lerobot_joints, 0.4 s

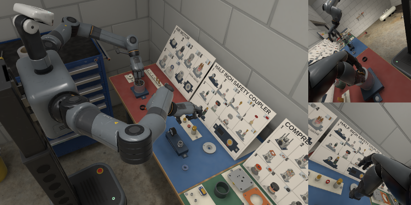R joints 82 94 -91 126 -147 58 -87, 555 -286 998, 33 -8 -94, 90 -26 34, 78, tips 17 -1 123, 28 94 125, 6 94 125, -13 40 67. L joints 62 69 -83 83 -40 62 84, 516 172 921, -5 -11 -99, 16 98 -12, 1, tips 16 -34 125, 25 -58 122, 6 -44 75, -13 -40 67. Torso joints 675. Base. Camera 28 -845 1861, 36 60 -71, 86 -52 0
{"right_j1.pos": 82.2, "right_j2.pos": 93.9, "right_j3.pos": -90.7, "right_j4.pos": 126.3, "right_j5.pos": -146.7, "right_j6.pos": 57.6, "right_j7.pos": -87.3, "right_grip.pos": 81, "right_thumb_x.pos": 16.7, "right_thumb_y.pos": -0.6, "right_thumb_z.pos": 123.4, "right_index_x.pos": 27.9, "right_index_y.pos": 93.7, "right_index_z.pos": 124.8, "right_middle_x.pos": 5.6, "right_middle_y.pos": 93.7, "right_middle_z.pos": 124.5, "right_ring_x.pos": -13.1, "right_ring_y.pos": 40.0, "right_ring_z.pos": 66.7, "left_j1.pos": 62.4, "left_j2.pos": 69.4, "left_j3.pos": -83.3, "left_j4.pos": 82.9, "left_j5.pos": -39.7, "left_j6.pos": 61.7, "left_j7.pos": 84.1, "left_grip.pos": 1, "left_thumb_x.pos": 16.3, "left_thumb_y.pos": -33.7, "left_thumb_z.pos": 124.7, "left_index_x.pos": 24.6, "left_index_y.pos": -58.3, "left_index_z.pos": 122.1, "left_middle_x.pos": 5.6, "left_middle_y.pos": -44.0, "left_middle_z.pos": 75.1, "left_ring_x.pos": -13.1, "left_ring_y.pos": -39.9, "left_ring_z.pos": 67.1, "t1.pos": 674.8, "forward.pos": 0.0, "left.pos": 0.0, "turn_left.pos": 0.0}

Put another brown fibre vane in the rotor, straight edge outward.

{"right_j1.pos": 82.2, "right_j2.pos": 93.9, "right_j3.pos": -90.7, "right_j4.pos": 126.3, "right_j5.pos": -146.7, "right_j6.pos": 57.6, "right_j7.pos": -87.3, "right_grip.pos": 81, "right_thumb_x.pos": 16.7, "right_thumb_y.pos": -1.0, "right_thumb_z.pos": 123.4, "right_index_x.pos": 28.0, "right_index_y.pos": 93.8, "right_index_z.pos": 124.8, "right_middle_x.pos": 5.6, "right_middle_y.pos": 93.9, "right_middle_z.pos": 124.5, "right_ring_x.pos": -13.2, "right_ring_y.pos": 40.0, "right_ring_z.pos": 66.8, "left_j1.pos": 62.2, "left_j2.pos": 69.3, "left_j3.pos": -83.2, "left_j4.pos": 82.6, "left_j5.pos": -39.3, "left_j6.pos": 61.9, "left_j7.pos": 83.8, "left_grip.pos": 0, "left_thumb_x.pos": 17.1, "left_thumb_y.pos": -39.2, "left_thumb_z.pos": 123.6, "left_index_x.pos": 24.6, "left_index_y.pos": -58.2, "left_index_z.pos": 123.1, "left_middle_x.pos": 5.6, "left_middle_y.pos": -44.0, "left_middle_z.pos": 75.2, "left_ring_x.pos": -13.3, "left_ring_y.pos": -39.9, "left_ring_z.pos": 66.5, "t1.pos": 674.8, "forward.pos": 0.0, "left.pos": 0.0, "turn_left.pos": 0.0}
